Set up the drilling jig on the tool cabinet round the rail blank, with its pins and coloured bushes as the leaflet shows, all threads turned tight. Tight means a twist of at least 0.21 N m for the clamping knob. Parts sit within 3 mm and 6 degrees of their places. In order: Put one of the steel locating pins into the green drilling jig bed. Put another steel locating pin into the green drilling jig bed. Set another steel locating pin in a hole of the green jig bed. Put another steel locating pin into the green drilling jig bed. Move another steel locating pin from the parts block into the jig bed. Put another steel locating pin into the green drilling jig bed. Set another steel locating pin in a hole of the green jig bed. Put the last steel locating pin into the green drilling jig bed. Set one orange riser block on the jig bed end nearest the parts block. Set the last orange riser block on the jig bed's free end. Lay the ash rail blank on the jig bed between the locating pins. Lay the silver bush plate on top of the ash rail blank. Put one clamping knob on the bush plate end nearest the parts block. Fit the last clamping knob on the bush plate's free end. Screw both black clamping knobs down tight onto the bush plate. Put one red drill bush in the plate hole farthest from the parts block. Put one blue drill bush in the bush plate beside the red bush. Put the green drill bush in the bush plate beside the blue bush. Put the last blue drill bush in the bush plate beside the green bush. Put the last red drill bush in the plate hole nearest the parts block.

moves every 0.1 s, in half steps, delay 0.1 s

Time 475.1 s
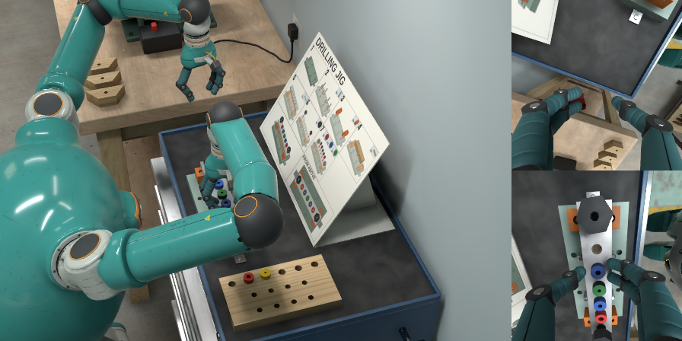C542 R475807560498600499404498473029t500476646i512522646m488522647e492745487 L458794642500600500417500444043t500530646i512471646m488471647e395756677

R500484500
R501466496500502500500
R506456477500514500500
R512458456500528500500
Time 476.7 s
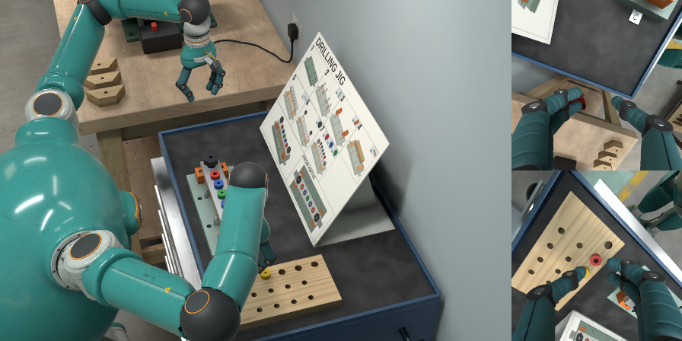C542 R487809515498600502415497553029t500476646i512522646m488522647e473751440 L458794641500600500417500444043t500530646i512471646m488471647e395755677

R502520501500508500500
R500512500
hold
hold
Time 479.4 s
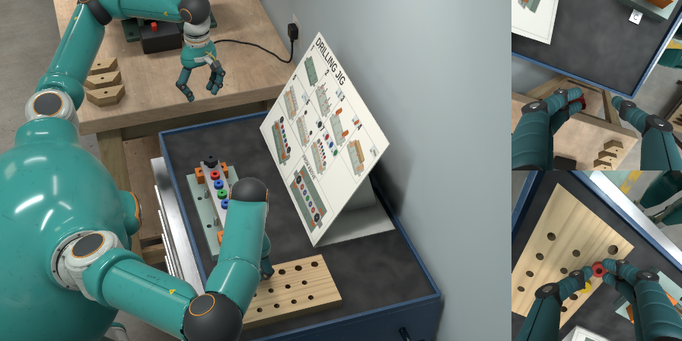C542 R487816515498600502417497556012t500486646i512516646m488515647e474752440 L458794642500600500417500444043t500530646i512471646m488471647e395755677

Rt500509496m500493497
R500498500i500493497
R500486500m500492497
R500472500t500510496
R500458500500494500500
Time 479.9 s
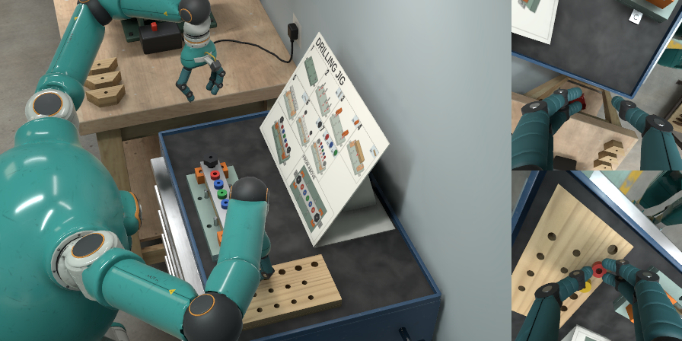C542 R487814515498600502417497556012t500486645i512516646m488515646e474752440 L458794642500600500417500444043t500530646i512471646m488471647e395755677

R500448500500488500500i500492497
R499438504500478500500
R497434512500468500500e502476517
R491444533500466500500m500492497
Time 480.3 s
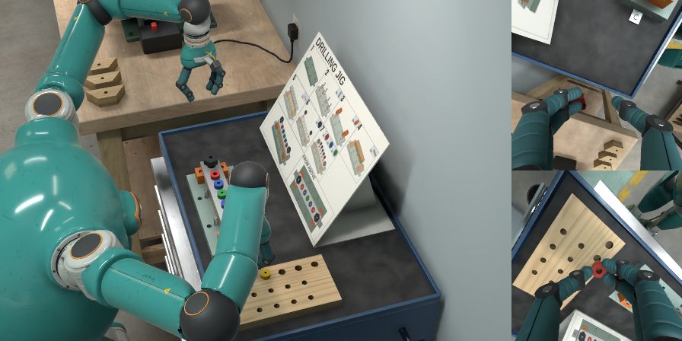C542 R487803515498600502412497548012t500486645i512516646m488515646e473750441 L458794642500600500417500444043t500530646i512471646m488471647e395755677

R486460554500466500500t500511495
R482478570500464500500m500491497
R481490574500464500500i500491497
R481494574500466500500
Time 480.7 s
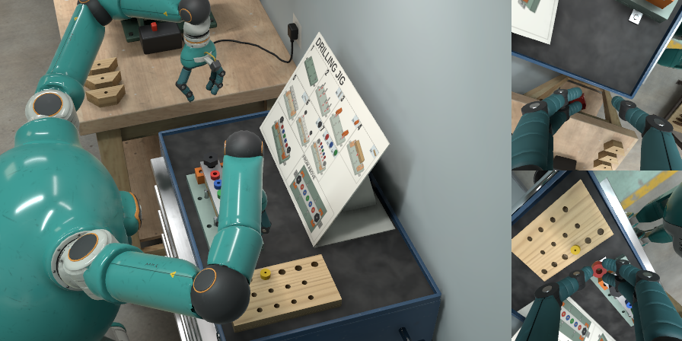C542 R484794527497600501402497520012t500486645i512516646m488515646e481744454 L458794642500600500417500444043t500530646i512471646m488471647e395756677

R481496574500466500500
R481498574500466500500e524482573
R483504572500466500500
R484518562502466499500
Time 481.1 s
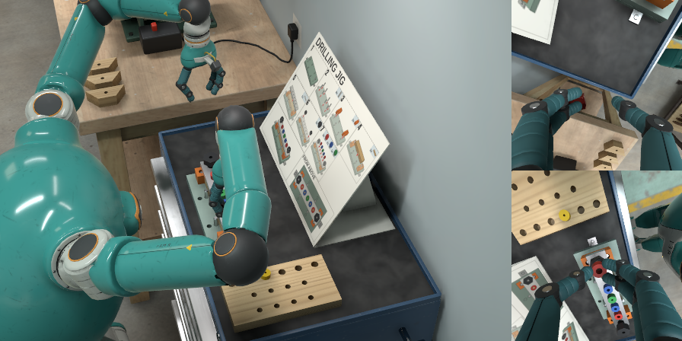C542 R480794543497600499400497495012t500486645i512516646m488515646e486740471 L458794642500600500417500444043t500530646i512471646m488471647e395756677

R487536550502468501500
R492536529500478500500
R499528510500488500500
R500518500502494501500
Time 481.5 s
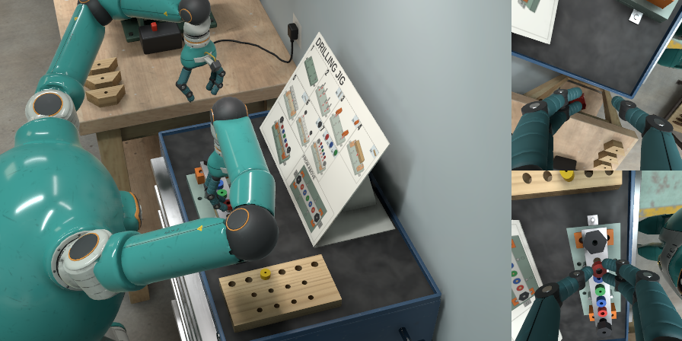C542 R477800552497600499403497475012t500486645i512516646m488515646e490743478 L458794642499600500417500444043t500530646i512471646m488471647e395756677

R501510498
R500504500
R500502500500500500500
hold
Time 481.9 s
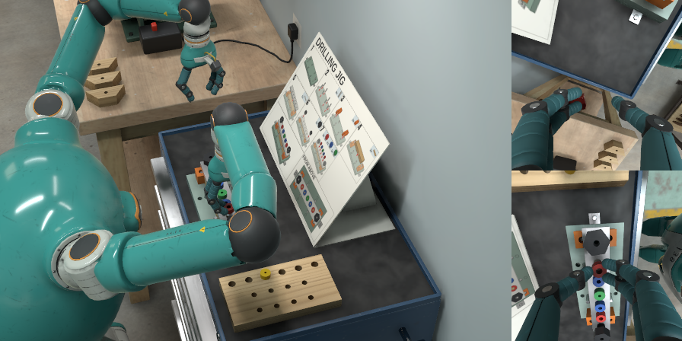C542 R477802552497600500404497473012t500486645i512516646m488515646e490744478 L458794642500600500417500444043t500530646i512471646m488471647e395756677

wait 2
R499502502
R499506502
R499508502
R499508502
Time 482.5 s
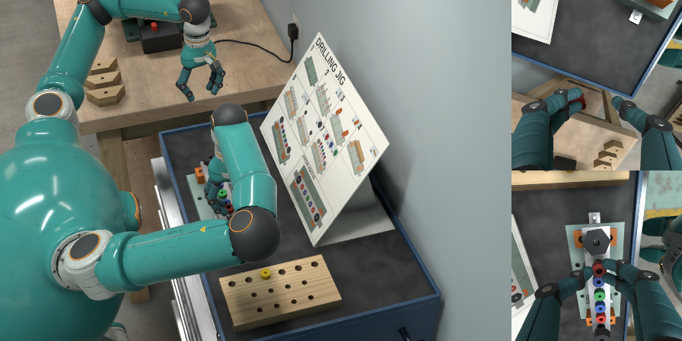C542 R477803552497600500404497473012t500486645i512516646m488515646e490744478 L458794642500600500417500444043t500530646i512471646m488471647e395756677

R499510502
R500510500
R500510500
R502510501
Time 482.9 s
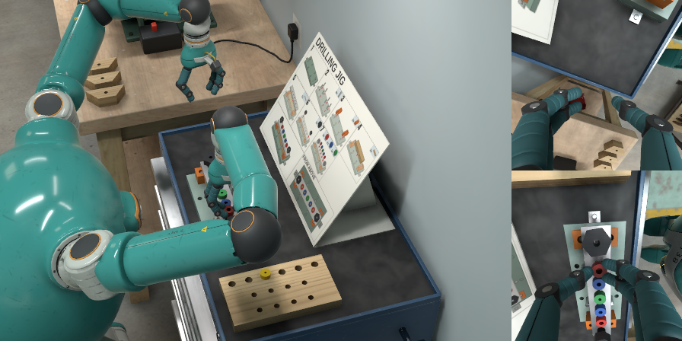C542 R477805553497600500404497473012t500486645i512516646m488515646e491745479 L458794642500600500417500444043t500530646i512471646m488471647e395756677

R500510500
R500510500
R500508500
hold
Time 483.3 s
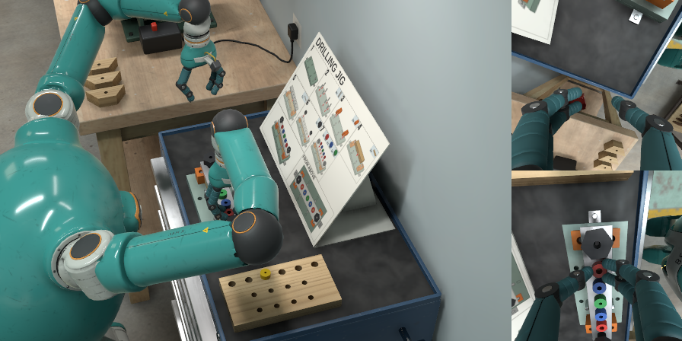C542 R477807553497600500404497473011t500486645i512516646m488515646e491746479 L458794642500600500417500444043t500530646i512471646m488471647e395756677

R500500500
hold
hold
hold
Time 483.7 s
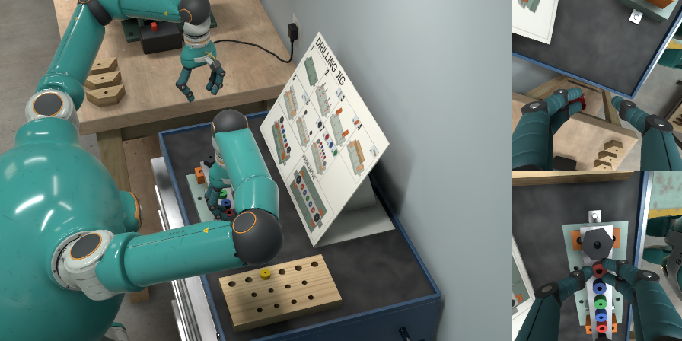C542 R477807553497600500404497473012t500486645i512516646m488515646e491746479 L458794642500600500417500444043t500530646i512471646m488471647e395756677

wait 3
R500504500501498498500
R500506500
hold
hold
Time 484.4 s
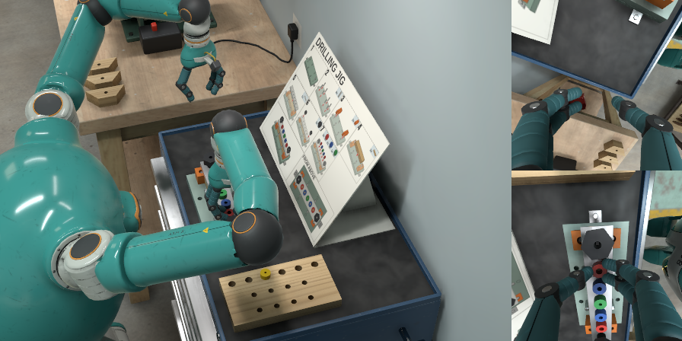C542 R477807553498600500404498472011t500486645i512515646m488515646e491746479 L458794642500600500417500444043t500530646i512471646m488471647e395756677

R500500500
hold
hold
hold
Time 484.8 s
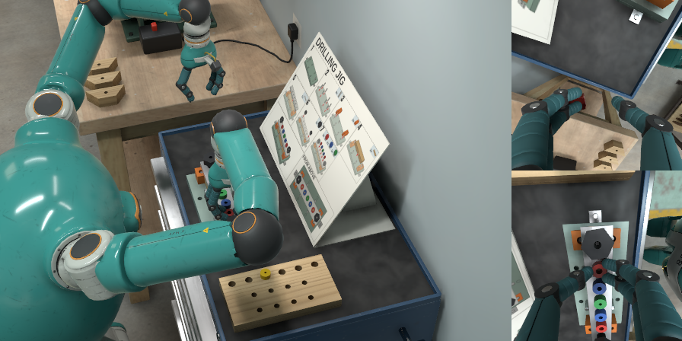C542 R477807553498600500404498472011t500486645i512515646m488515646e491746479 L458794642500600500417500444043t500530646i512471646m488471647e395756677

Rt500507498i500493498m500494498
Rt500502499i500498499m500498499
Rt500499500i500501500m500501500
Rt500498500i500502500m500502500
Rt500497500i500504500m500504500
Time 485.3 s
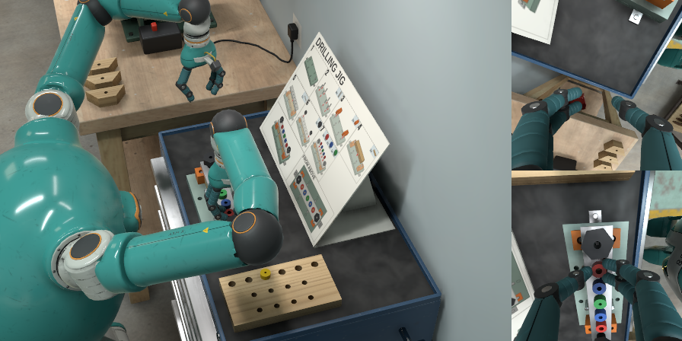C542 R477807553498600500404498472014t500485645i512516646m488515646e491746479 L458794642500600500417500444043t500530646i512471646m488471647e395756677

Rt500495500i500504500m500505500
Rt500492500i500506500m500506500
Rt500492500i500503500m500504500
Rt500496500
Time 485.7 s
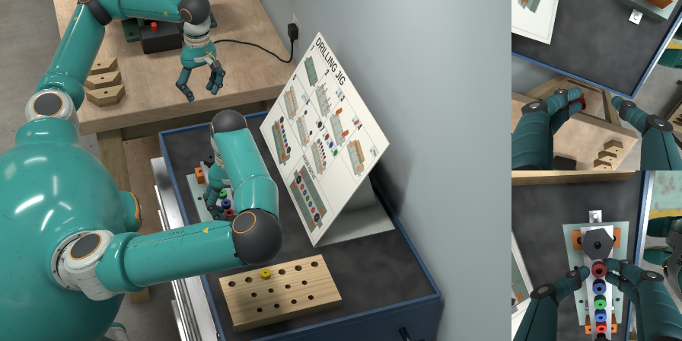C542 R477807553498600500404498472026t500478645i512522646m488521646e491746479 L458794642500600500417500444043t500530646i512471646m488471647e395756677

hold
hold
hold
R500486500
R501470498t500495500i500505500m500505500
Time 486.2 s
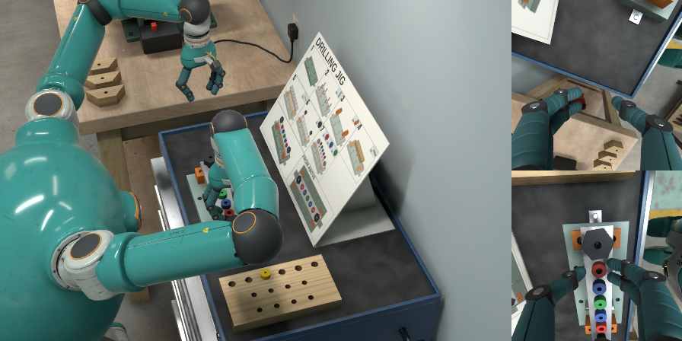C542 R477807553498600500404498472029t500476645i512522646m488522646e491746479 L458794642500600500417500444043t500530646i512471646m488471647e395756677

R504458486t500487500i500513500m500513500
R510456471t500486500i500515500m500515500
R520464441m500511500
R527476414499500498500
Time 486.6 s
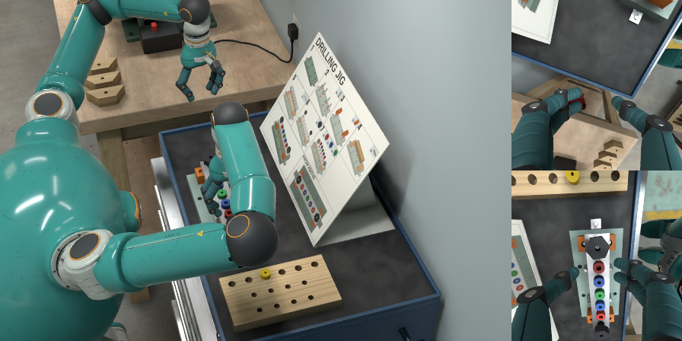C542 R480797546498600500404498472056t500463645i512536646m488536647e488744471 L458794642500600500417500444043t500530646i512471646m488471647e395756677

R531484398
R533486397e456510402
R533484397501500498500
R531486397
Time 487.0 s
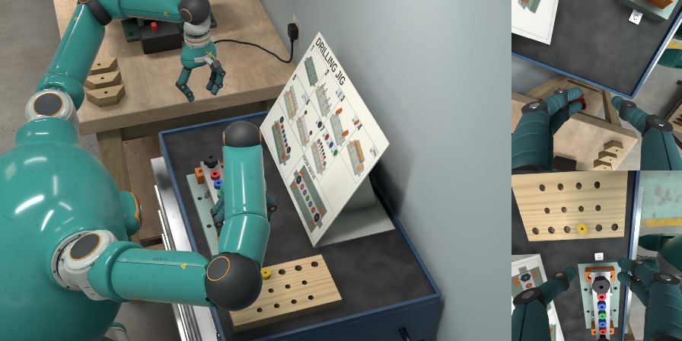C542 R487794524499600500404499472059t500461645i512538646m488538647e479746450 L458794642500600500417500444043t500530646i512471646m488471647e395756677

R532490401
R530494411499500498500
R521506435
R512514462
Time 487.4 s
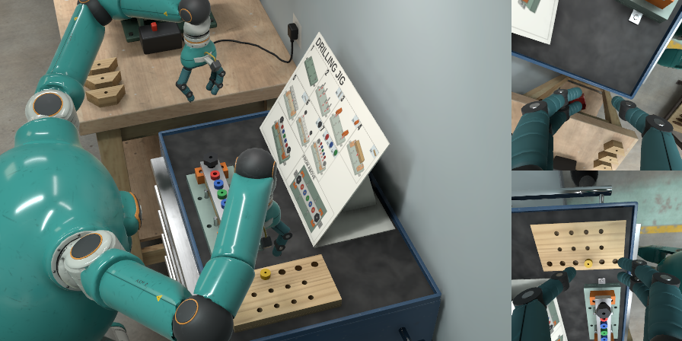C542 R492792507500600501404500472060t500461645i512538646m488538647e471750438 L458794641500600500417500444043t500530646i512471646m488471647e395756677

R506512485
hold
hold
hold
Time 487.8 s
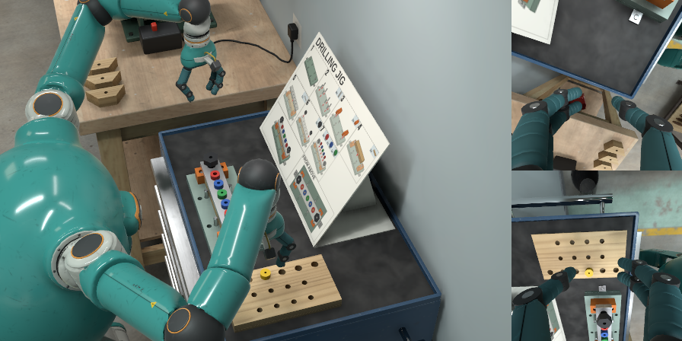C542 R493794503500600500404500472060t500461645i512538646m488538647e468752434 L458794642500600500417500444043t500530646i512471646m488471647e395756677

R500500500
hold
hold
hold
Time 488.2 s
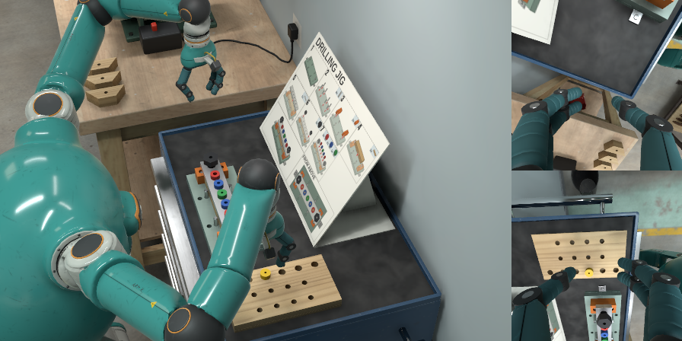C542 R493794503500600500404500472060t500461645i512538646m488538647e468752434 L458794642500600500417500444043t500530646i512471646m488471647e395756677

hold
hold
hold
hold
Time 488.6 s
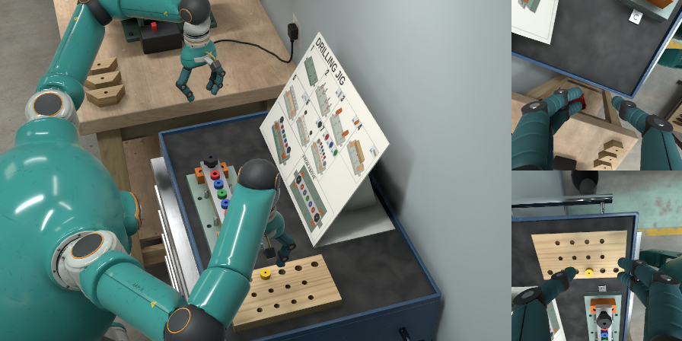C542 R493794503500600500404500472060t500461645i512538646m488538647e468752434 L458794642500600500417500444043t500530646i512471646m488471647e395756677

done
